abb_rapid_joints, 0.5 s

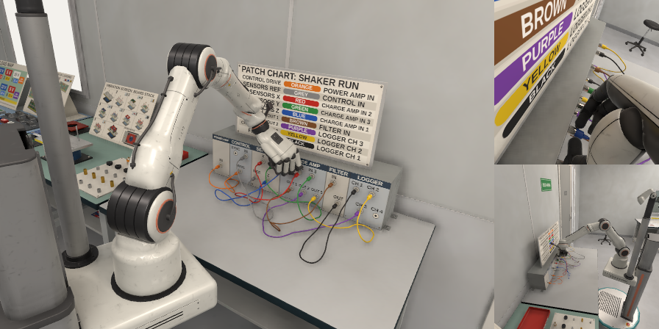R joints -33 34 88 -60 69 115, 688 255 118, 25 19 -95, 31 -94 -10, 6, tips 24 47 155, 25 87 156, 9 61 103, -14 60 89, -31 56 81. Torso joints 501. Base. Camera -153 -669 705, 54 74 -41, 82 -58 3
MoveAbsJ [-33.0,34.1,88.3,-60.0,68.7,114.7], vmax, fine, tool0;
g_MoveTo 6.0;
Set_thumb [23.7,46.7,154.7];
Set_index [25.2,86.8,155.7];
Set_middle [8.8,61.3,103.3];
Set_ring [-14.1,60.1,89.4];
Set_little [-30.8,55.9,81.2];
Set_torso [501.5];
Set_base [0.0,0.0,0.0];

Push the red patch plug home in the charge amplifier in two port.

MoveAbsJ [-33.3,29.9,92.3,-59.9,69.1,114.6], vmax, fine, tool0;
g_MoveTo 7.2;
Set_thumb [24.4,46.6,154.5];
Set_index [25.2,87.8,156.7];
Set_middle [8.7,61.6,105.3];
Set_ring [-14.1,59.1,91.4];
Set_little [-29.8,55.9,84.2];
Set_base [0.1,0.0,0.0];
